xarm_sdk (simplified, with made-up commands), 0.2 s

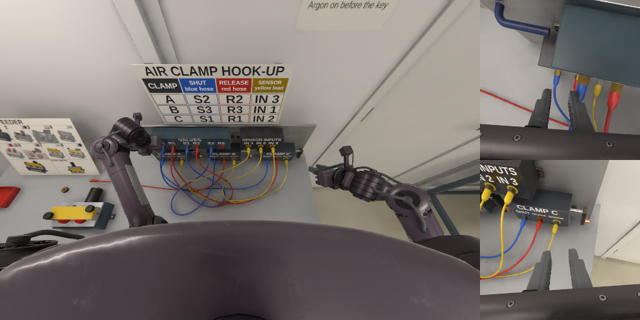R 400 -295 223, 63 19 -75, 28 -96 -1, 22. L 504 373 192, 27 15 -95, 14 -98 -11, 22. Base. Head 0 60. Camera 120 -2 778, 50 0 -87, 0 -100 0
right.set_servo_cartesian([399.8, -294.7, 222.5, -179.5, -41.0, 16.1])
right.set_gripper_position(174)
left.set_servo_cartesian([503.8, 373.2, 192.0, -173.2, -16.8, 6.1])
left.set_gripper_position(174)
base.move(0.0, 0.0, 0.0)
head.move(-0.1, 60.1)

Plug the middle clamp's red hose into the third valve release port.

right.set_servo_cartesian([399.8, -294.0, 222.7, -179.5, -40.9, 16.2])
left.set_servo_cartesian([494.2, 407.3, 181.4, -173.8, -17.1, 14.7])
head.move(-0.2, 60.0)
